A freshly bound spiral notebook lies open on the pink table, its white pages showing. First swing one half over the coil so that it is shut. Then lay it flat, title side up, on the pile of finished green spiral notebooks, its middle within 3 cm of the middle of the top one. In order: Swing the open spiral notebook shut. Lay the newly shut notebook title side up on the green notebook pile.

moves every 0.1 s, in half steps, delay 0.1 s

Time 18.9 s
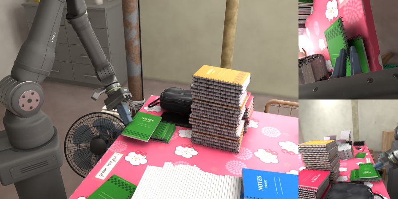C529 R475661493539568439430565528010

R513512516
R505510506502498501510
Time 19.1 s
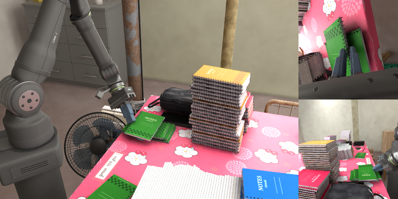C529 R476662495539569438429565527010

R500506500502500501508
R498502499502500501500
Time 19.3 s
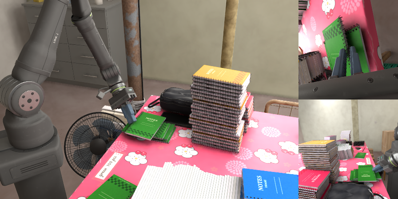C529 R476663495539569439429565527010

hold
hold
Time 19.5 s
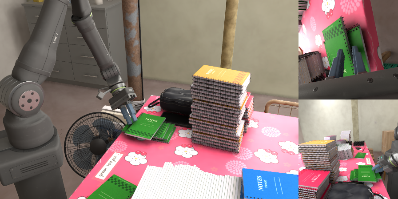C529 R476663495539569439429565528020

hold
hold
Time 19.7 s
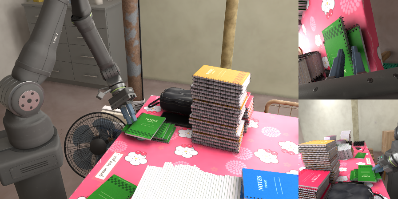C529 R476663495539569439429564528018

hold
R494494501
R488486504
R474468509
